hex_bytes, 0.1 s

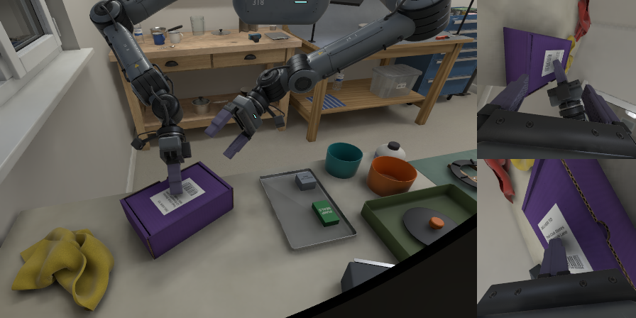R -158 443 461, 14 67 -73, -12 75 66, 0. L -49 366 550, -65 50 -57, -38 -87 -33, 94. Camera 533, -1 60 80, 100 1 0

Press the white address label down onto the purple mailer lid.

7FF8027FE800800800FFF801800800800800800000
